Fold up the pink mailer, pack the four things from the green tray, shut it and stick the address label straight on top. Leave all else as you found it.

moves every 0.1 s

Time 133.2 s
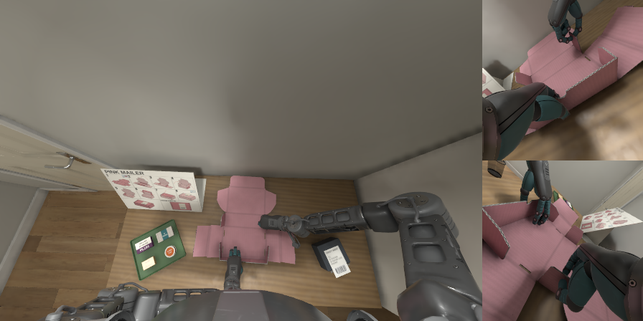C568 R533723252501598518400500505000t517537607i519550608m506545563r490543556e615607252 L495731203499598483495482402032t525437614i521394624m505384622r488393622e411641196 E500569

R501498476521502499500e516522455
R501500473523502498500
R501502472524502498500
R500505471525502498500t505521485i505481484
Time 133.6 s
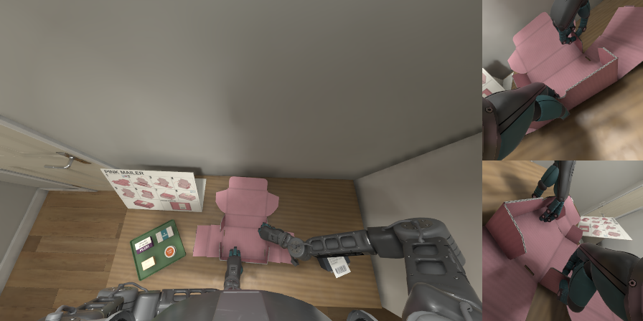C568 R533722246504590543400500507000t516537606i519550608m506545563r490543556e619615237 L495730203499598483495482402032t525436614i521394624m505384622r488393622e411641196 E500569

R500509473525502498500
R501512475524503498500
R501515478523503497500e475530478
R502516482522503497500
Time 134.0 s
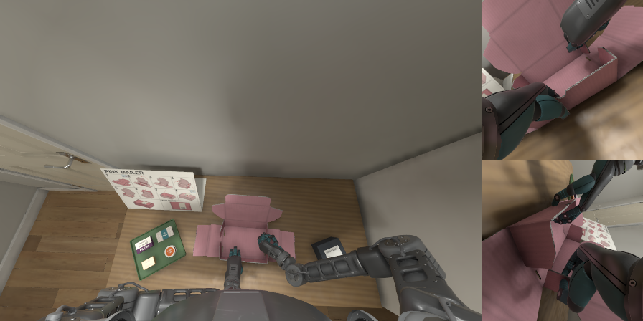C568 R532723237508568573401500511000t516537606i519551608m506545563r490543556e613626227 L495730203499598483495482402032t525435613i521394624m505383622r488393622e411641196 E500569

R501516486521502497500
R502514491517502497500
R501511493514502497500
R502507495512502498500
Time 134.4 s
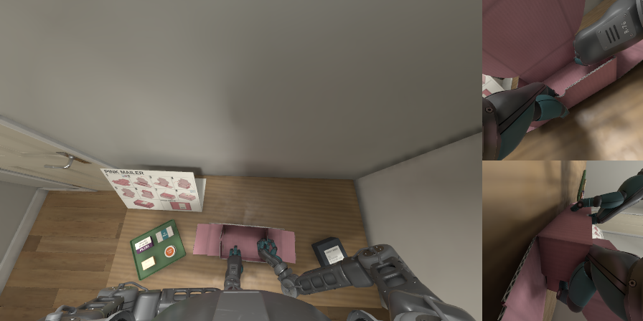C568 R532727234512550586401500514000t516537606i519550608m506545563r490543556e603634220 L495731203499598483495482402031t525433612i521394624m506381621r488393622e411641196 E500569

R502506496510501498500
hold
R503507495506500498500
hold
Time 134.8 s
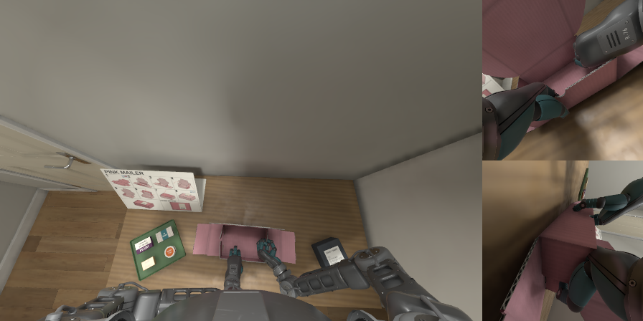C568 R532727233513545588401500515000t517537606i519550608m506545563r490543556e601635219 L495731203499598483495483402031t525433612i521394624m505381621r488393622e411641196 E500569

hold
L499488501t512509504m499509503
L499472501t504503502m500503501
L500453501t498501501i500502500m501496498r500502500e484493500
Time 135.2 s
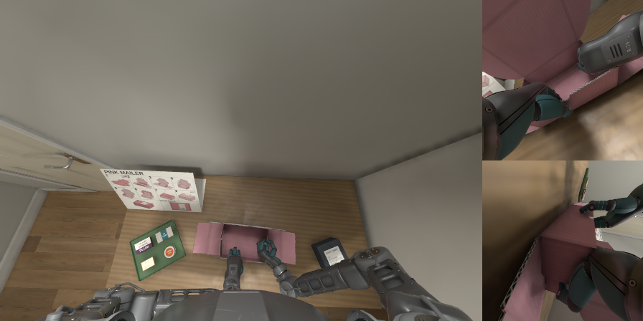C568 R532727233513545588401500515000t517537606i519550608m506545563r490543556e602635218 L495726204499598481495481402031t532437614i521394624m505388624r488393622e409640195 E500569

L497445500498502500500t494501501i500506501m500499499r500505500e481492502
L488452511503511499500t497521507i500509501m499509501r500507500e471488513
L478465523509522498500t499528509i500511501m499515503r500508500
L470473530512528497500t493539509i500511500m499517502r500509500
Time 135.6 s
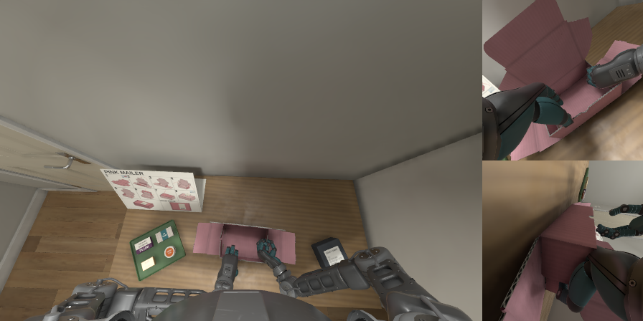C568 R532727233513545588401500515000t517537606i519550608m506545563r490543556e601635218 L491708209498599486481486403038t527452620i521404625m505393624r488401622e398635200 E500569

L469476528513529497500t493525505i500511500m500515501r500509500
L468479524514528497500t493520502i500511500m500513500r500509500
L467483519516528498500t495511500i500510500m500512500r500509500
L464486514518527498500t495507499i500508500m500511500r500509500
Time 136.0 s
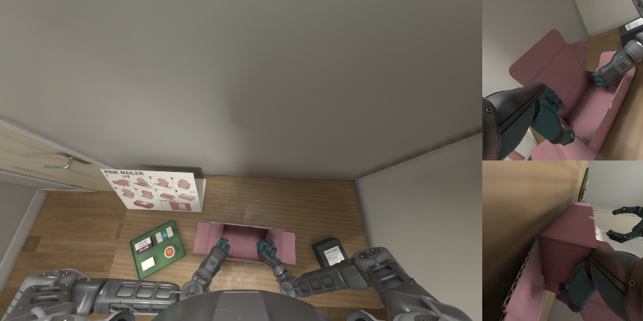C568 R532727233513545588401500515000t517537606i519550608m506545563r490543556e601635218 L477698221501600509440508420050t518481625i521419625m504413625r488414622e379621210 E500569

L463489511519525498500t497504500m500510500r500510500e464454509
L461491508520525498500m500507500e469454506
L462493508520524498500
L461498507518523498500
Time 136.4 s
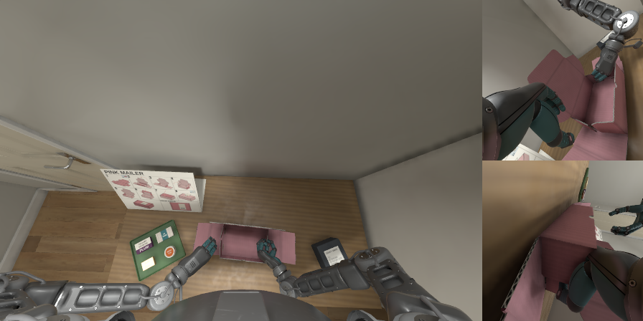C568 R532727233513545588401500515000t517537606i519550608m506545563r490543556e601635218 L462695226511594533418528450047t515484625i521422625m504422625r488422622e366603212 E500569

L461503509515521498500
L460512512510517498500
L460519514506514498500
R503506496 L460526516503511499500
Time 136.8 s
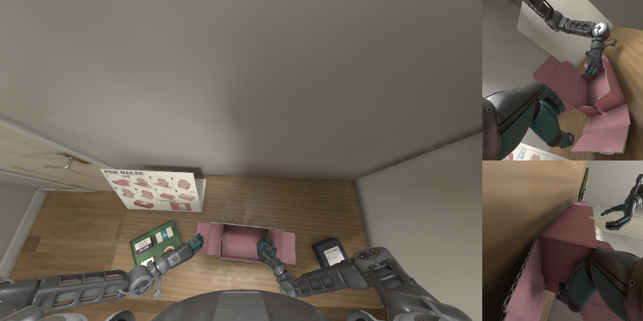C568 R532727233513545588401500515000t517537606i519550608m506545563r490543556e601635218 L446700232522588541410535473047t515484625i521422625m504422625r488422622e361592213 E500569

L460530517502509499500
L461533518500507499500
L463535517500507499500
L472547511
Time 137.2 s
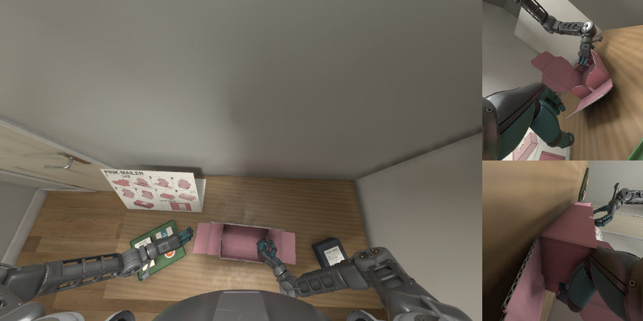C568 R532727233513545588401500515000t517537606i519550608m506545563r490543556e601635218 L431713239527588540408536483047t515484625i521422625m504422625r488422622e363594217 E500569

L486557503
L508547497500500498500
L521527495500500497500
L518510497
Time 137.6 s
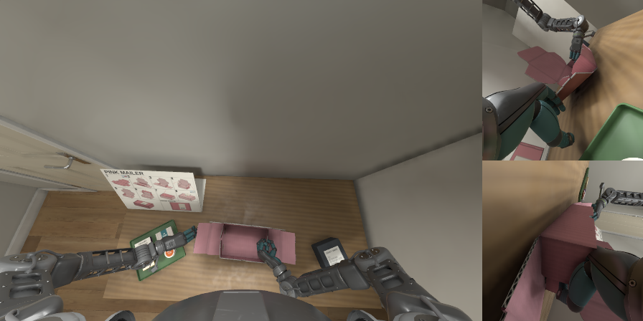C568 R532727233513545588401500515000t517537606i519550608m506545563r490543556e601635218 L434729239530586540409539484047t515484625i521422625m504422625r488422622e372610221 E500569

R503506496507500499500
hold
R502507496
hold
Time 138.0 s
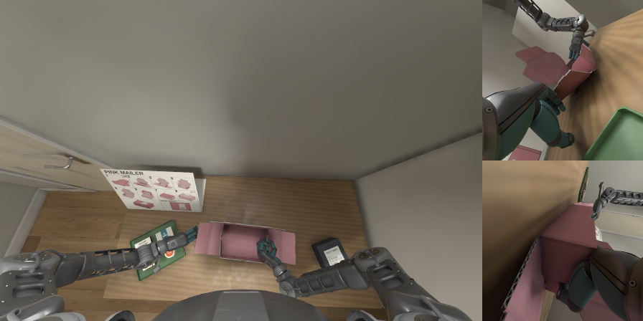C568 R532727233514545588401500515000t517537606i519550608m506545563r490543556e601635218 L435729239530587540409539484047t515484625i521422625m504422625r488422622e372611221 E500569

hold
hold
L500500498
L499500497m499500501
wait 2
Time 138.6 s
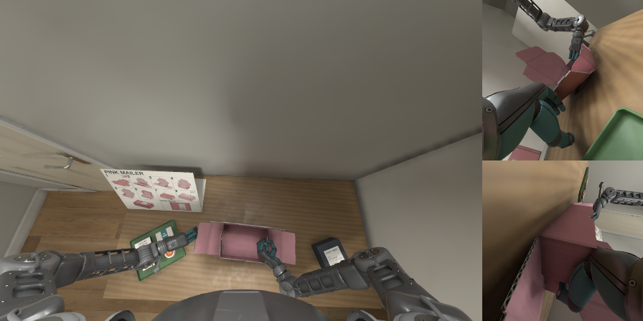C568 R532727233514545588401500515000t517537606i519550608m506545563r490543556e601636218 L435729239529587540409538484047t516484625i521422625m504422626r488422622e372611221 E500569

hold
L510489502501501494500m501500499
L520478504502502489500
L527472503502502487500
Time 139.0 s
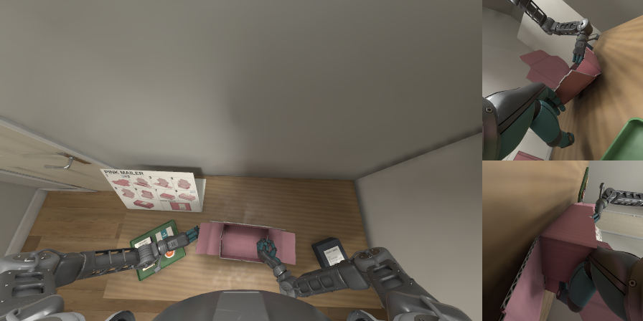C568 R532727233514544589401499515000t517537606i519550608m506545563r490543556e601636218 L439725240536584541412545485046t516484625i521422625m504423625r488422622e372610222 E500569

L528473497501501489500m500499500
L531475495501500492500
L534478495501500494500
L536483494501500494500
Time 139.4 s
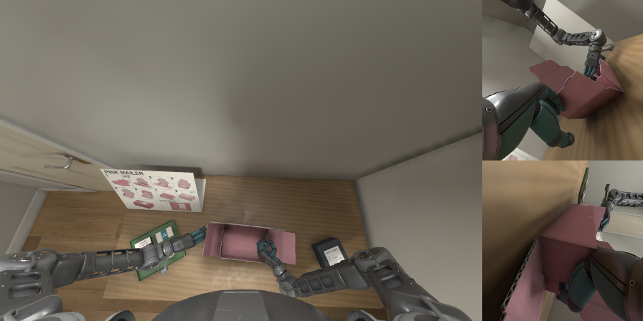C568 R532727233513545588401500515000t517537606i519550608m506545563r490543556e601635218 L450716239545579542417555487046t516484625i521422625m504423625r488422622e371610222 E500569

L537488494501500494500
L535495494501500495500
L532500495501500497500
L529503495i501498501
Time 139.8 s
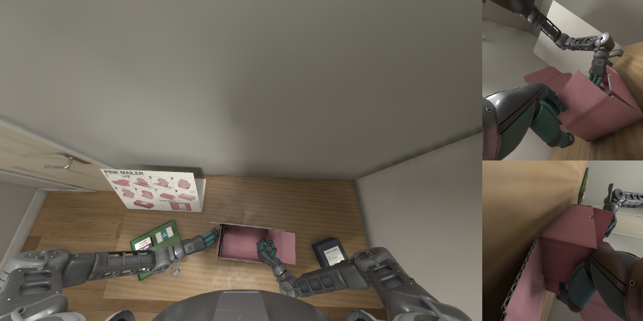C568 R532727233513545588401500515000t517537606i519550608m506545563r490543556e601635218 L465712238551574543422561488046t516484625i520424625m504422625r488422622e375615222 E500569

L526505496501499500500
L522508496503497502500
L518510496505496503500
L515511495506496506500
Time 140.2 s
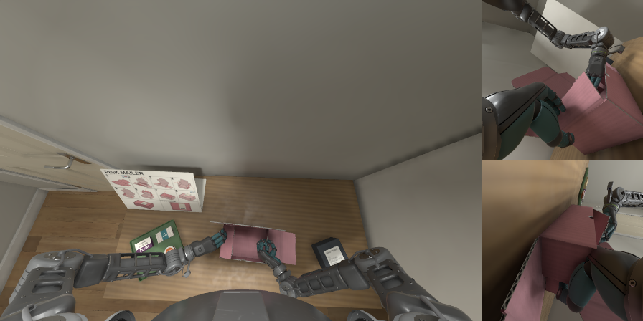C568 R532727233514545588401500515000t517537606i519550608m506545563r490543556e601635218 L475715236549573548421561488046t516484625i521424626m504422625r488422622e380621220 E500569

L512512497506496510500i501497500
L509512498507497517500i501497500
L508511499508498522500
L506511499508500527500
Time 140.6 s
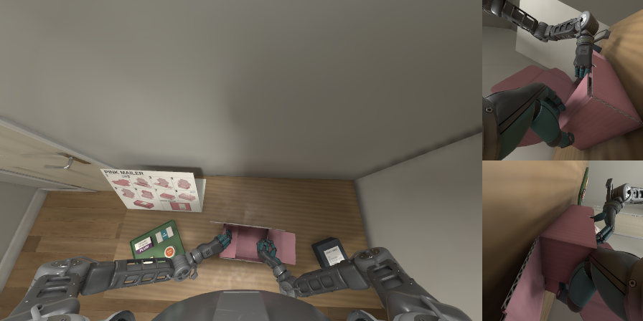C568 R532727233514545588401500515000t517537606i519550608m506545563r490543556e601635218 L479719236535575556413549489047t516484625i521421626m504422625r488422622e383624214 E500569

L505511499507502529500
L504512499507505528500i500501500e507507480
L503512499507506526500i500502499e510509485
L501508499505504517500
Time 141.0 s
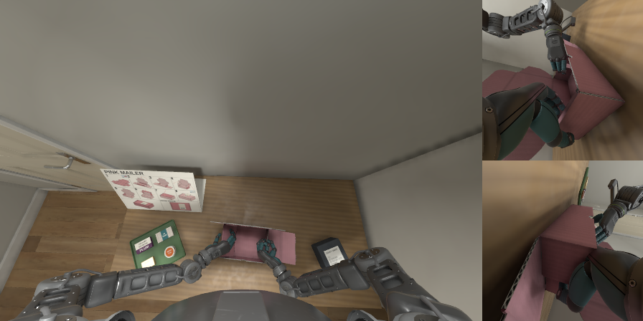C568 R532727233514545588401500515000t517537606i519550608m506545563r490543556e601635218 L480723236510577563401516497048t516484625i521420626m504422625r488422622e385627206 E500569

L499504498i500502500
hold
hold
hold
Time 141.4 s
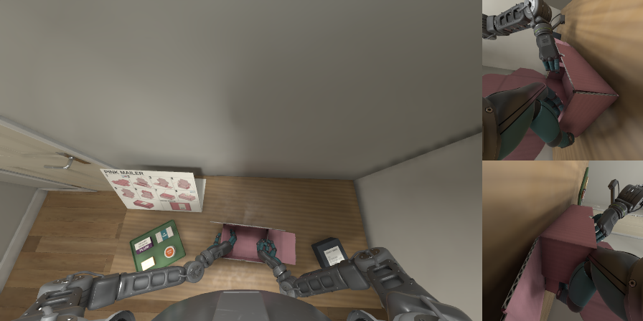C568 R532727233514545588401500515000t517537606i519550608m506545563r490543556e601635218 L480724236504576565400506500047t516484625i521422625m504422625r488422622e386627205 E500569

hold
L499501499502501502500t499495500m500505500r500505500
L498502499503502503500i500499500
L498503498503502504500t500495500r500505500
L497504498503502504500t500495500m500505500r500505500
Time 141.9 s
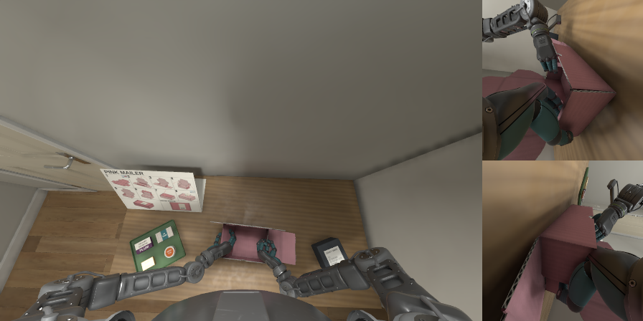C568 R532727233514545588401500515000t517537606i519550608m506545563r490543556e601635218 L480724236503574567400503501041t515480625i521422625m504426625r488426622e386628205 E500569

L498504498503502504500t500495500r500505500
L497504498503503504500t500495500m500505500r500505500
L497504498502503503500t500495500m500499500r500505500
L496504498502502503500t500495500r500505500
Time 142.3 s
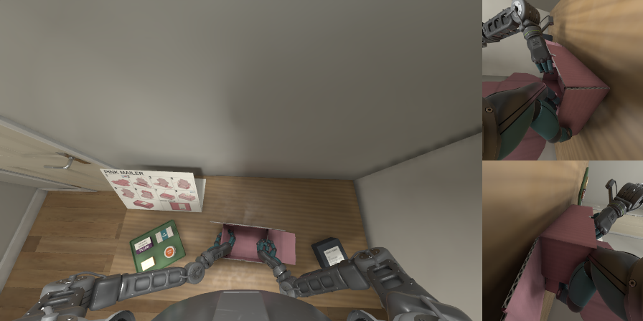C568 R532727233514545588401500515000t517537606i519550608m506545563r490543556e601635218 L480725236502571571400498505034t515474625i521421625m504429625r488433622e387628205 E500569

L497504498503502504500t500495500r500505500
L497503498503502504500t500495500r500505500
L497503498503502504500t501494498i500504500m500502499r500493500
L496504498502502504500t502480492i500513498m500507498
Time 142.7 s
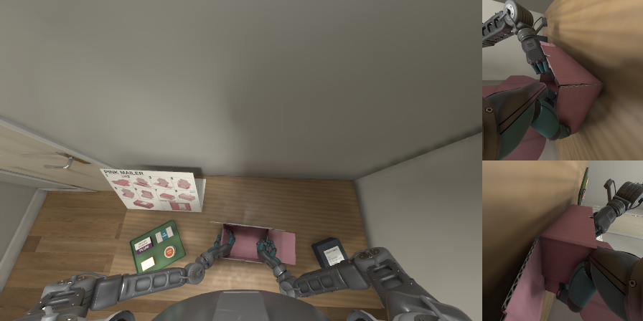C568 R532727233514545588401500515000t517537606i519550608m506545563r490543556e601635218 L479726236501568574401493508030t515469625i520420625m504428625r488437622e387629205 E500569

L497504498502502504500t504468485i500521496m500511497
L498504498503503504500t505466483i500522495m500511497
L500503497503503503500t506470485i500517496m500510497r500501500
L500503497502502503500i500518495m501511496r500503500
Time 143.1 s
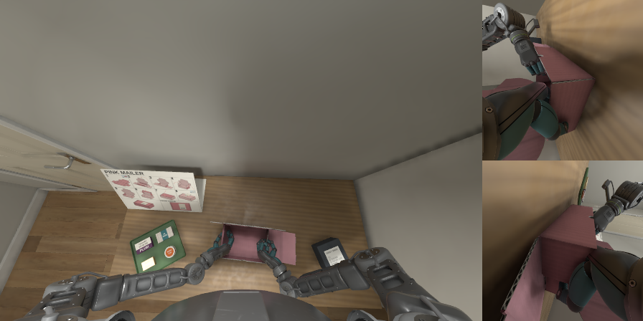C568 R532727233514545588401500515000t517537606i519550608m506545563r490543556e601635218 L477727237501565576401488511016t514462622i520429624m504433624r488429622e388629204 E500569

L500503497501501502500t506470485
R503506497
hold
hold
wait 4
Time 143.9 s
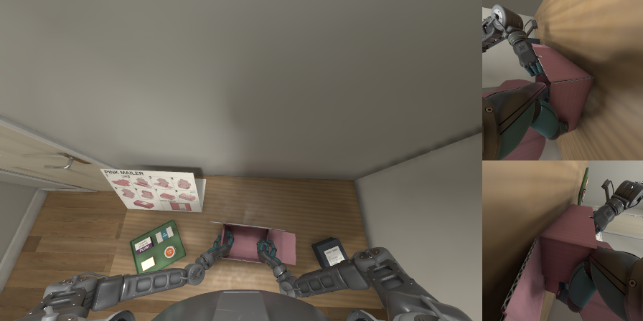C568 R532727233514545588401500515000t517537606i519550608m506545563r490543556e601635218 L477727237501563577402487512016t514462622i520429624m504433624r488432622e388629204 E500569

L500502497
L500501497
hold
hold
